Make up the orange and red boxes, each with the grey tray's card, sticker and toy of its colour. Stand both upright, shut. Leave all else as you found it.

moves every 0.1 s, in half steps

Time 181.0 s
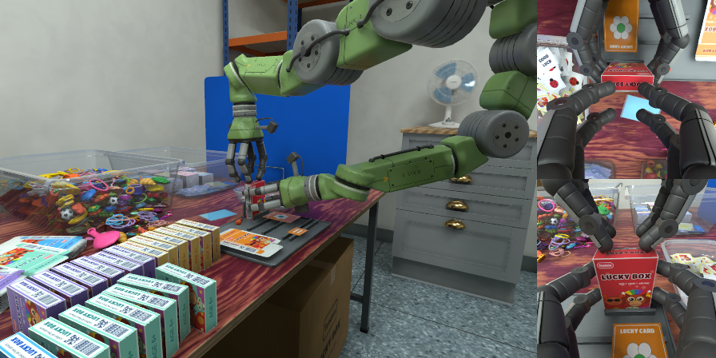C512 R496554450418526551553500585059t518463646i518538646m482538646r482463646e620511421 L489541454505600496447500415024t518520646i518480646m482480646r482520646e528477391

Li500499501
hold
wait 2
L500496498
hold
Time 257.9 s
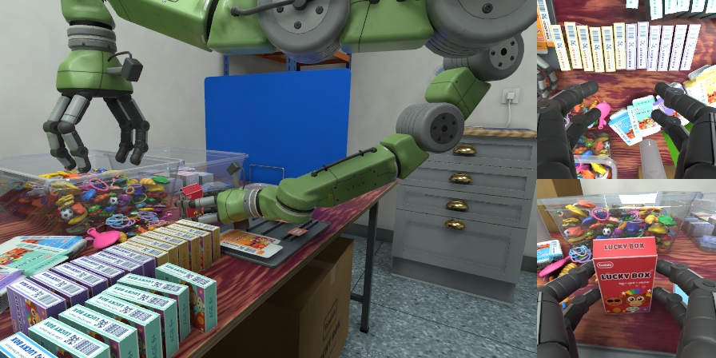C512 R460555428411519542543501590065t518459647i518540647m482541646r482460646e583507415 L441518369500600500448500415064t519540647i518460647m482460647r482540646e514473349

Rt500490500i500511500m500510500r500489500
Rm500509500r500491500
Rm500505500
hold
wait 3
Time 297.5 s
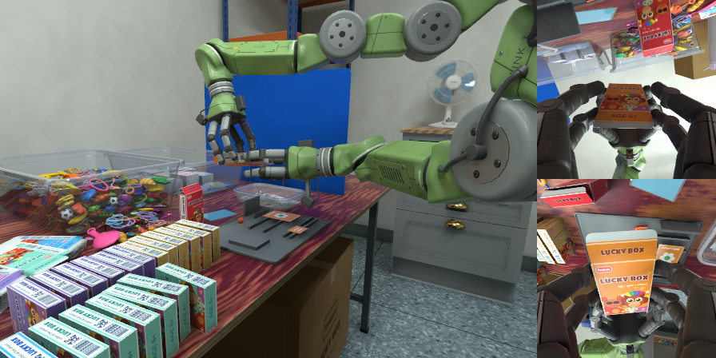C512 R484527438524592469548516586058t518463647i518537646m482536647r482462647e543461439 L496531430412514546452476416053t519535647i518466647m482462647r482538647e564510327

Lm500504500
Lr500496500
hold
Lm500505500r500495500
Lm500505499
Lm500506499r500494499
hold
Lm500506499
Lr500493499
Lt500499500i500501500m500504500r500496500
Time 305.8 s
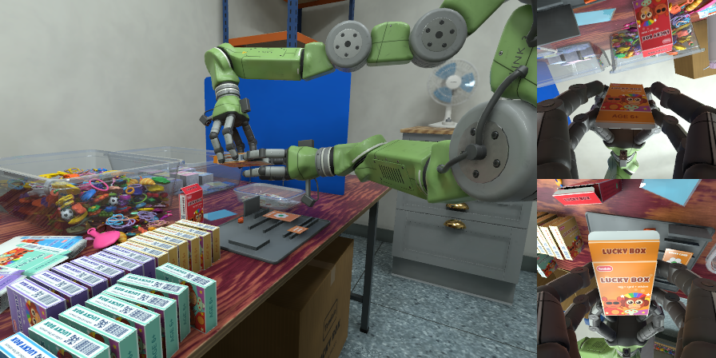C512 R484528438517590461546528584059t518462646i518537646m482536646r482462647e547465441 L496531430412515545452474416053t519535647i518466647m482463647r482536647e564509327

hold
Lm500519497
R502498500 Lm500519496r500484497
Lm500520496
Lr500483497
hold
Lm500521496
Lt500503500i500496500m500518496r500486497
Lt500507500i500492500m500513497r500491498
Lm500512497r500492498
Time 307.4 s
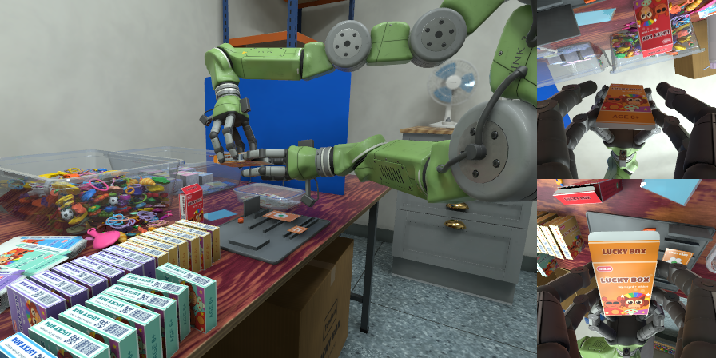C512 R484528438517590460546528584059t518462646i518537646m482536647r482462647e547465441 L496531430412515545452474416067t519541647i518458647m482463646r482537646e564509327

Lm500505499r500498500
Lr500499500
Lm500504500r500499500
Lm500503500r500501500
L508496496m500502500
L514494494m500502500r500502500
L518494492498500502500m500501500r500503500
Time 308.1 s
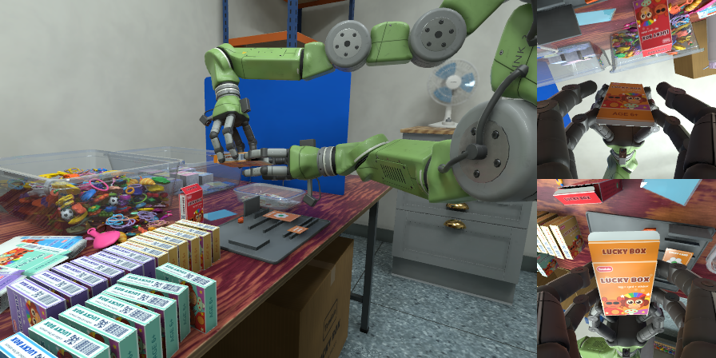C512 R484528438517590460546528584059t518462646i518537646m482536647r482462647e547465441 L497531430412515545452474416067t519541647i518458647m482462646r482539646e564509326

L518494492
L514494494m500500499r500503500
L508496498m500497500
Lm500496500
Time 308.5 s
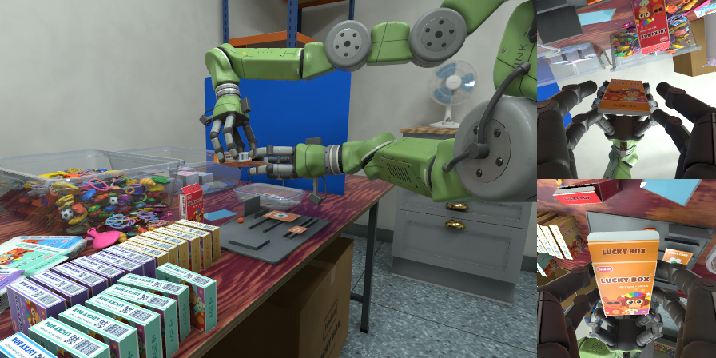C512 R484528439517590460546528584059t518462646i518537646m482537647r482462647e547465441 L500530428412515545453473416067t519541647i518458647m482462646r482542646e564509325

hold
Lm500498500
hold
L502498498498500502500
L496500502492500504500
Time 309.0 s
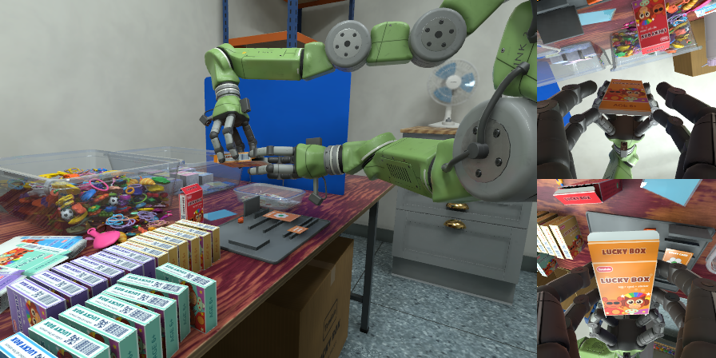C512 R484528438517590460546528584059t518462646i518537646m482537647r482462647e547465441 L500530428412514545453472416067t519541647i518458647m482459646r482542646e564509325

L490504504488500508500
L486504506488500508500
L488502506488500508500
L492502504490500506500
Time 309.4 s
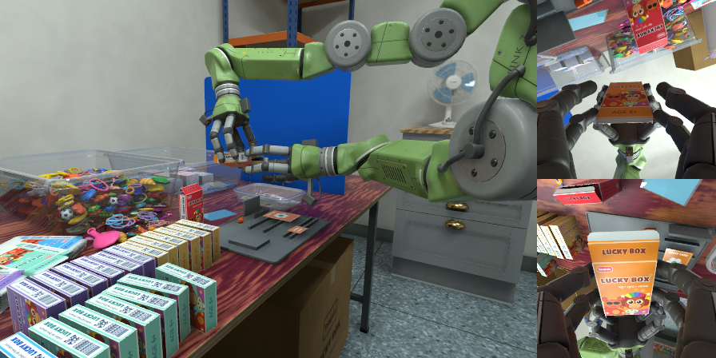C512 R484528439517590460546528584059t518462646i518537646m482537647r482462647e547465441 L497531430411514544454463419067t519541647i518458647m482459646r482542646e564509327

L496502502494500504500
hold
L500498500498500500500
hold
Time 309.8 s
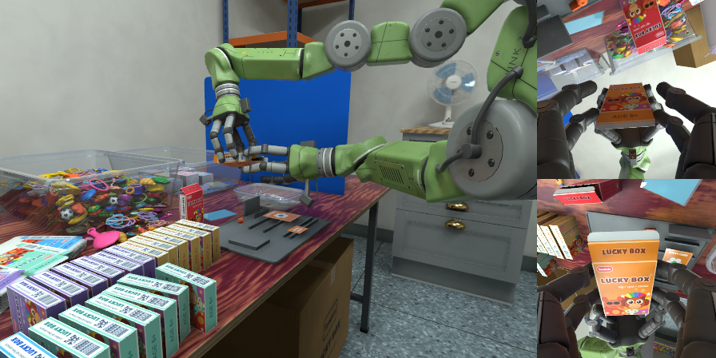C512 R484528438517590460546528584059t518462646i518537646m482537647r482462647e547465441 L496531430411514543455459421067t519541647i518458647m482459646r482542646e564509328

hold
Lt500497500i500503500m500503500r500497500
Lt500495500i500505500m500505500r500495500
hold
Lt500496500i500505500m500504500r500495500
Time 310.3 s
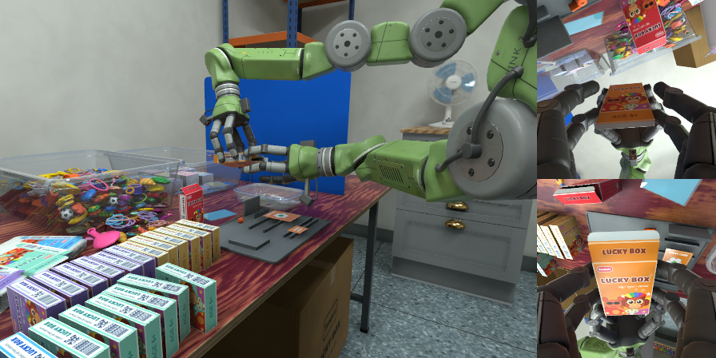C512 R484528438517590460546528584059t518462646i518537646m482537647r482462647e547465441 L496531430411514543455459421060t519537647i518462647m482462646r482539646e564509328

Li500504500m500505500r500495500
Lt500495499i500509499m500510499r500490499
Lt500494499i500510498m500512499r500488499
Rm500494499 Lm500511498
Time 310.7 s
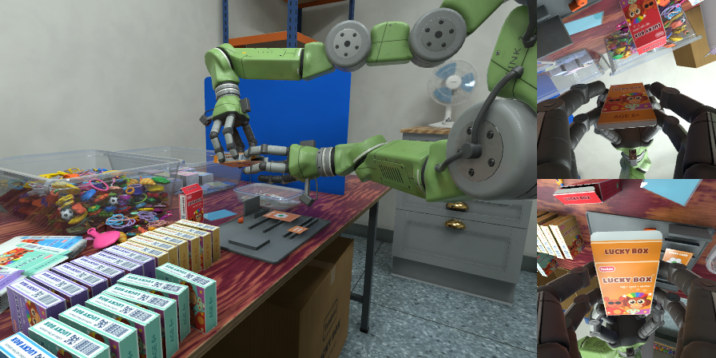C512 R484528438517590460546528584059t518462646i518537646m482538647r482463647e547465441 L496531430411514543455459421047t519532646i518470646m482464646r482537646e564509328

Lt500503501i500495501m500501500r500498500
Lm500501500r500498500
Li500493501m500502500r500497500
Lm500503500
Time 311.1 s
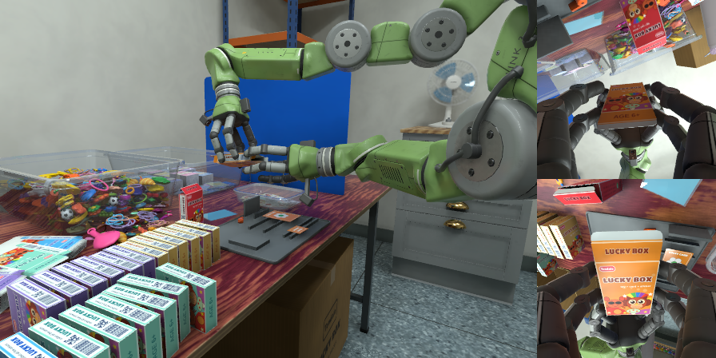C512 R484528439517590460546528584059t518462646i518537646m482538647r482463647e547465441 L496531430411514543455459421053t519535647i518466647m482463647r482537647e564509328

Lr500496500
Lm500504500r500495500
hold
Lm500505500r500494500
hold
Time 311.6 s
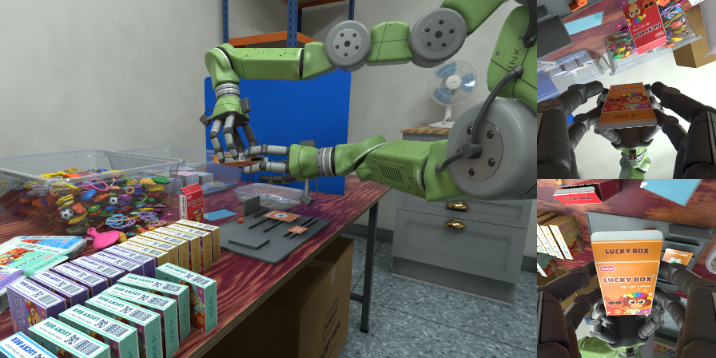C512 R484528439517590460546528584059t518462646i518537646m482538647r482463647e547465441 L496531430411514543455459421054t519535647i518465646m482463647r482537647e564509328

Lt500503500i500497500m500502500r500497499
Lt500507500i500493500m500497500r500502499
Lr500503499
Lm500496500r500503500
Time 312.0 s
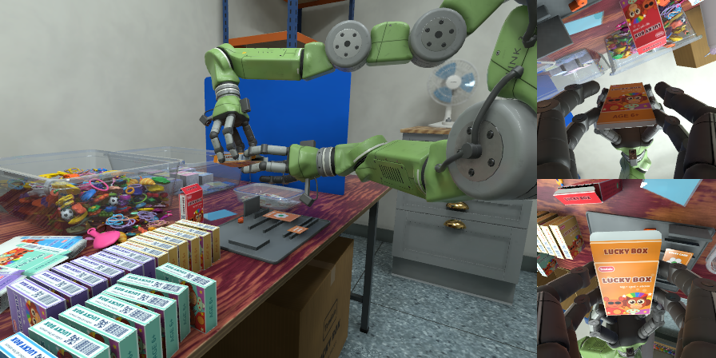C512 R484528438517590460546528584059t518462646i518537646m482537647r482463647e547465441 L496531430411514543455459421064t519541647i518460647m482461647r482539646e564509328

Lr500503500
hold
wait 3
L504498498502500500500
L508498498504500498500
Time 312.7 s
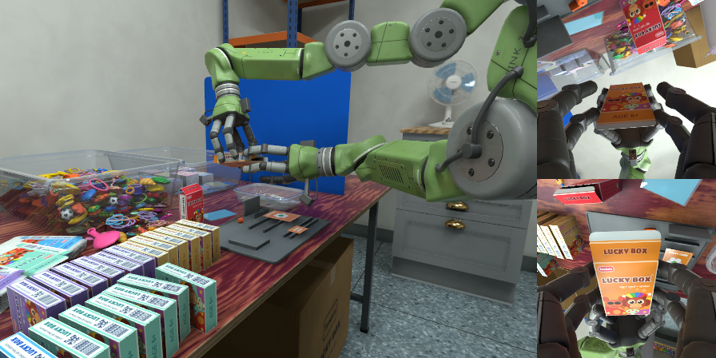C512 R484528438517590460546528584059t518462646i518537646m482537646r482463647e547465441 L496531430411514543455460420067t519542647i518459646m482459647r482541646e564509328

L512498496506500496500
L514496496508498496500
L514496496510498496500
L514496496510498496500
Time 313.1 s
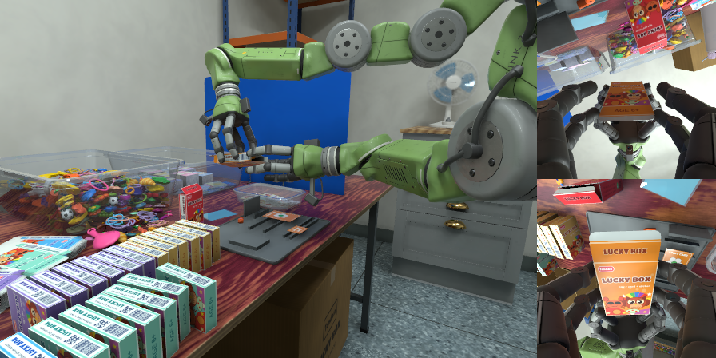C512 R484528438517590460546528584059t518462646i518537646m482537646r482463647e547465441 L499531429411514544454466418067t519542647i518459646m482459647r482541646e564509327

L512496496508500496500
hold
L504498498502500500500
hold
